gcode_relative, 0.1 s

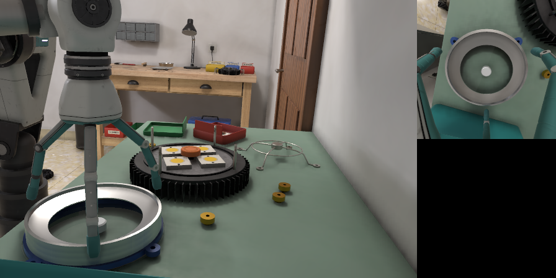R 422 -459 36, 0 0 -100, 98 -18 0, 175, tips 0 -114 188, 99 57 188, -99 57 188. Base. Camera 612 -910 294, -5 96 -28, 100 7 4

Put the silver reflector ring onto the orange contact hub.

G91 G1 X-0.1 Y-0.4 Z0.0
